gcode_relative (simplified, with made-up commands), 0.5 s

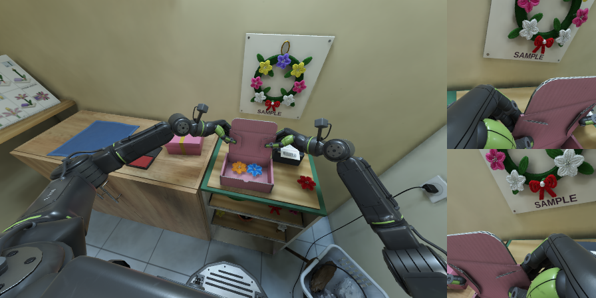R 557 -53 948, -10 86 -50, 99 10 -2, 2, tips 16 33 124, 21 50 125, 5 49 124, -12 51 120, -28 49 110. L 551 75 946, -9 -80 -59, -99 10 2, 1, tips 15 -35 123, 21 -52 123, 3 -50 125, -13 -50 122, -27 -51 109. Base. Camera 102 19 1345, 69 16 -71, 22 -97 0

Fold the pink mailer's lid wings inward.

T1 G91 G1 X0.0 Y0.0 Z0.0 A0.0 B0.0 C0.0 S0.0
T1 M100 (thumb) -0.4 -1.3 1.2
T1 M100 (ring) 0.0 1.2 0.1
T2 G91 G1 X0.0 Y0.0 Z0.0 A0.0 B0.0 C0.0 S40.5
T2 M100 (thumb) -0.5 34.7 4.4
T2 M100 (index) 0.4 -29.9 3.2
T2 M100 (middle) -1.8 -32.6 2.3
T2 M100 (ring) -0.2 -25.5 0.9
T2 M100 (little) 0.4 -23.7 0.5
